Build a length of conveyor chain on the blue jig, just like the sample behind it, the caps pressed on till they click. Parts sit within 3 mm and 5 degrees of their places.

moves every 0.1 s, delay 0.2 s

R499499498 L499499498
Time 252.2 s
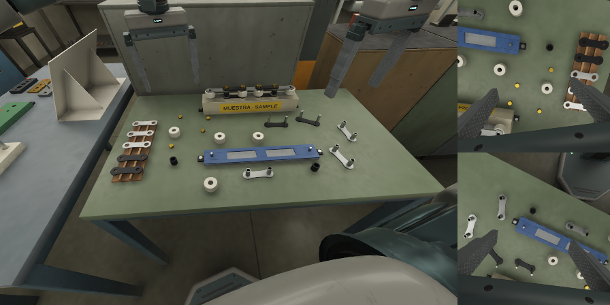C549 R578558353500600500407500464128e643504300 L461567375500600500407500464128e410514309

hold
R500499498
R501500499500501500500
R503500499500502501500
R504501498500503501500e503504498
R505502498500503502500e504505497
R506503498500504502500e505505496
R507504498499505503500e506507495
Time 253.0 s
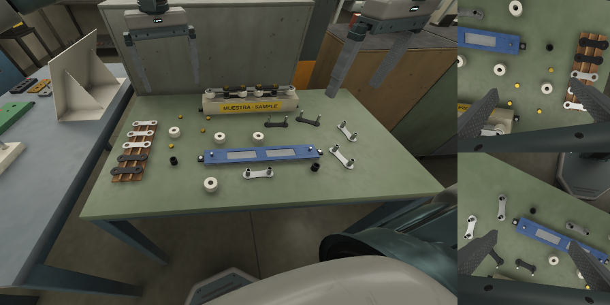C549 R579558353499600500406499466128e644506299 L461567375500600500407500464128e410514309

R508505498499506503500e507509495
R509506498499506503500e508511494
R510507498499507504500e509513494
R510508497499507504500e509514494
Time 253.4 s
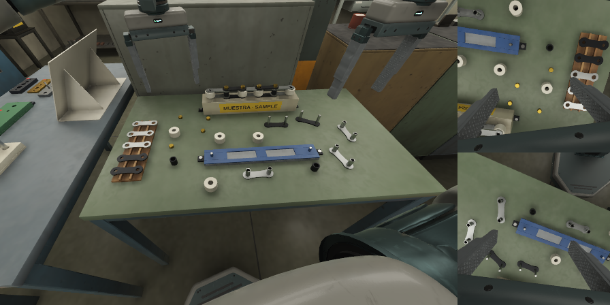C549 R581560353496600499404495472128e646509297 L461567375500600500407500464128e410514309

R509510497498508505500e509515494
R509511497498508505500e509517494
R508513498497508505500e509519496
R508514498497509506500e509521496
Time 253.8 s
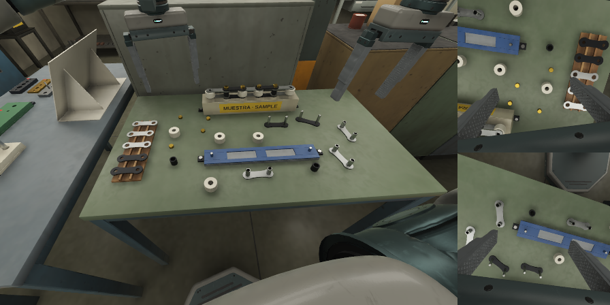C549 R585564353489599498402489481128e650514295 L461567375500600500407500464128e410514309

R506516499497509506500e509522497
R505517499497509506500e509524497
R503518498496508506500e508524499
R501519499496508507500e507527501
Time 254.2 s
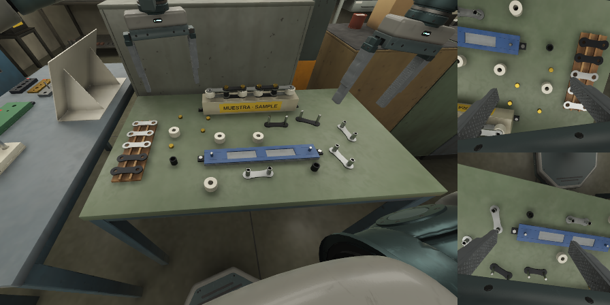C549 R587568353483598496402482490128e653522293 L461567375500600500407500464128e410514309

R498520499495507507500e506527503
R495521500495507507500e505530506
R493521501495506507500e504530507
R490521502495506507500e502532511
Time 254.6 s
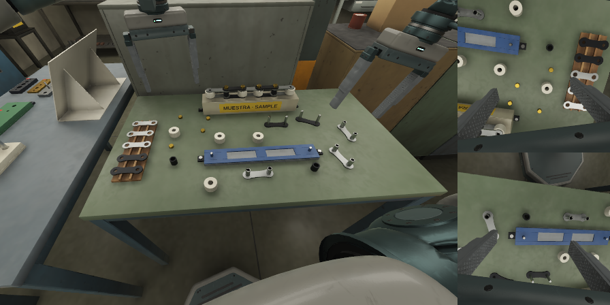C549 R587576353473596492404473501128e656531293 L461567375500600500407500464128e410514309

R487521502494505506500e501533513
R484521502494505506500e498532517
R481521503494504505500e497532519
R478520503494503505500e496530520
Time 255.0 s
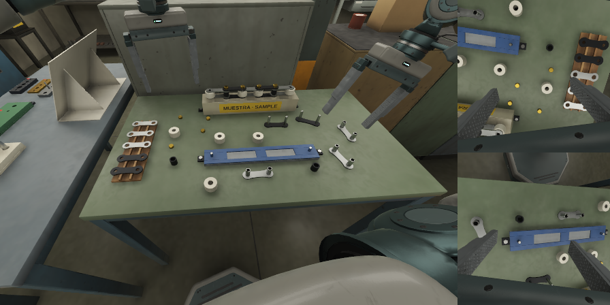C549 R584584355465593488407466510128e656540296 L461567375500600500407500464128e409514309

R476519504494502504500e492527523
R474517504494502504500
R472516504494502503500
R471514504494501502500e487519527 Le504501502
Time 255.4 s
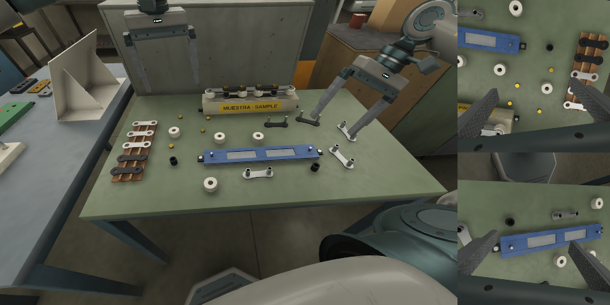C549 R577590356460590483409462515128e654549302 L461567375500600500407500464128e409514309

R470512504495500501500e486516528
R469510505495500501500e484510530
R466510505495499500500e482507533
R468508505496499498500e481502531 Le502501501
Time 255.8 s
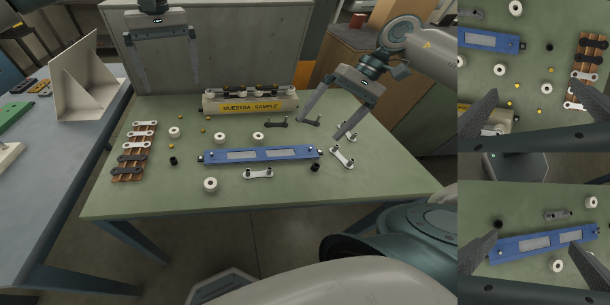C549 R569594358458588478410461518128e650555310 L461567375500600500407500464128e409514308

R470506504496499497500e481499531
R472504504497500496500e481496529
R474503504498500495500e480493528 Le503501501
R476502504498500495500e480489526 Le503502501
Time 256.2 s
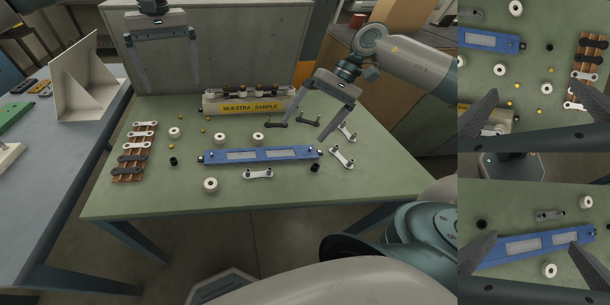C549 R557598360460587472409464520128e644555320 L461567375500600500407500464128e410514308

R478501505499500494500e479487525
R481499506500500493500e480484523
R483498508501500493500e481481521
R486497510501501492500e482479519
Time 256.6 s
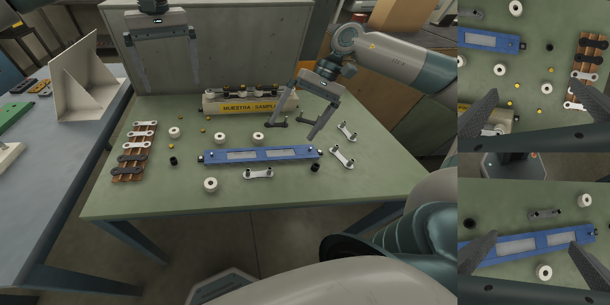C549 R551599361465589471407470520128e638551328 L461567375500600500407500464128e410513308

R489497512502502492500e481478518
R493496514503503491500e481476516
R496495516505504491500e483475513
R498494518505505491500e484474511
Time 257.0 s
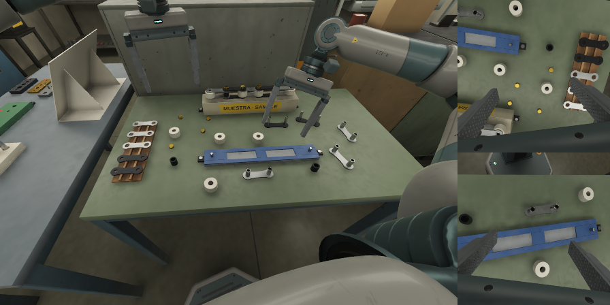C549 R546598366474593472405479522128e632543334 L461567375500600500407500464128e410514308

R500493520506505492500e485474509
R502492521506505492500e486474507
R505491522507505492500e486474506
R507490521507506492500e488475504
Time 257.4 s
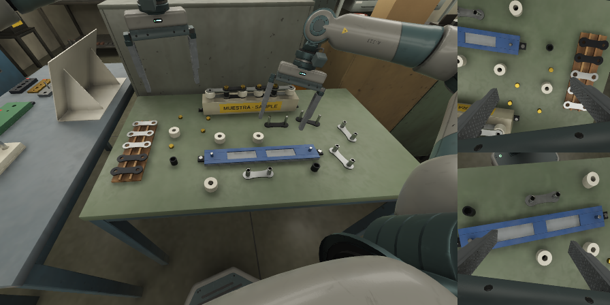C549 R546597372481596478404486525128e627535337 L462567375500600500407500464128e410513308

R508490520507506492500e488475503
R508489519507505493500e489477502
R509489518507505493500e490479501
R509489517506505494500e491482501
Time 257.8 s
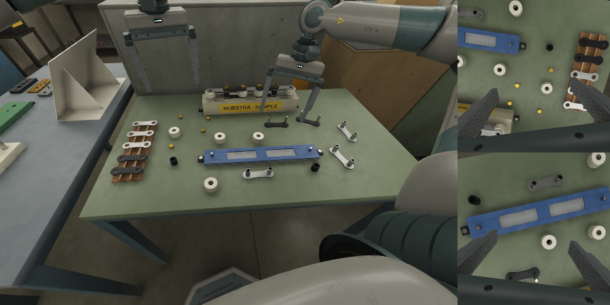C549 R548594380489599487405494531128e624527337 L462567375500600500407500464128e410513308

R509489516506505494500e492482500
R509489514505504495500e492483500
R508490512505504495500e493484499
R508491510504503496500e494487499
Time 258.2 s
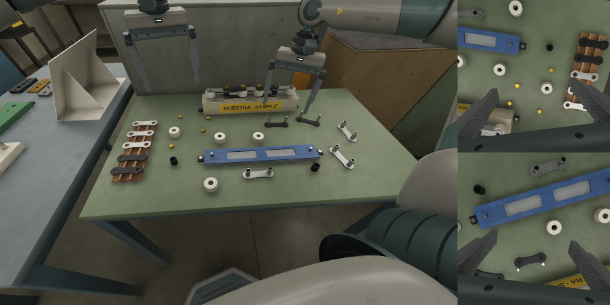C549 R551591385494600494407497536128e622520337 L462567375500600500407500464128e410513308

R506492508504503497500e495491500
R505492506503502497500e496492500
R504494504502502498500e496493500
R503495502
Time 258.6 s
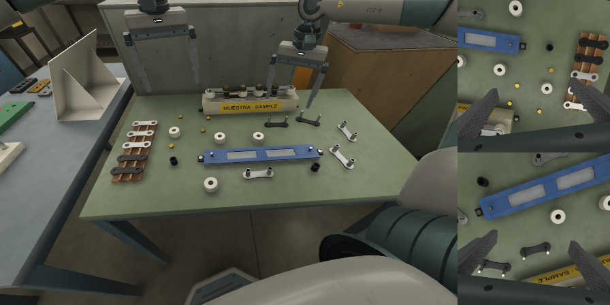C549 R554588389498600498408499539128e621517336 L462567375500600500407500464128e410513308

R501497501501501499500
hold
hold
hold
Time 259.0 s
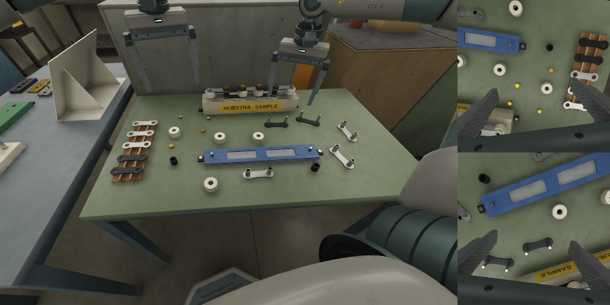C549 R555587390500600500409500540128e620515336 L462567375500600500407500464128e410513308

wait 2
R499498497
hold
R499498497
hold
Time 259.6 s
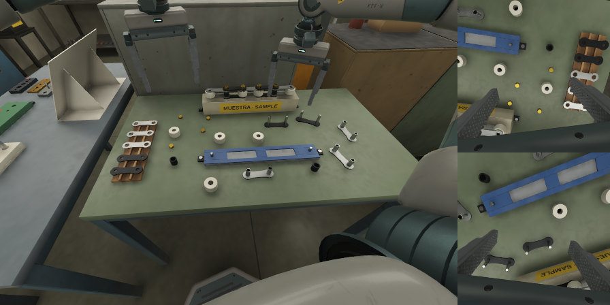C549 R555587390500600500409500540128e620515336 L462567375500600500407500464128e410513308

hold
R500499499500500500494 L499500499500500500484
R505502502e502509503 L496505498
R512507507500500500490e506517503 L491512498500499500474
R523516514 L482524498500496500500
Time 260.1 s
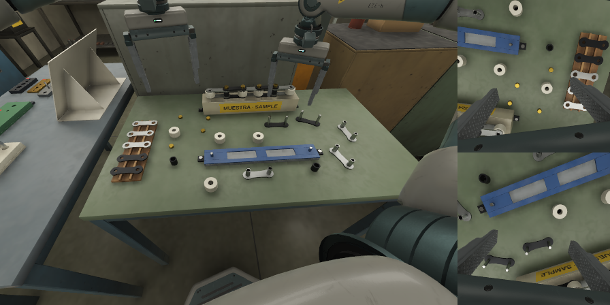C549 R555587390500600500409500540122e621516336 L462567375500600500407500464112e410514308

R534524522500500500494 L474535499500494500484
R544531529 L466547498500492500500
R551537534501501500495 L461555498500490500484
R555540536 L457560497500488500500
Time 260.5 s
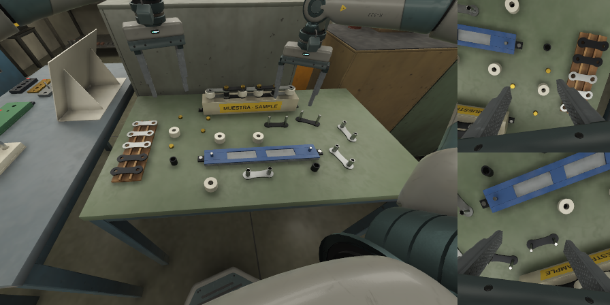C549 R563593395500600499409500540111e624523336 L456576375500600500408500460079e403519308

R557540537e505530505 L456561497500487500500
R555538536e502529506 L459558497501488500500
R550535532 L463552497501490500500
R540528525 L471541498500493500500
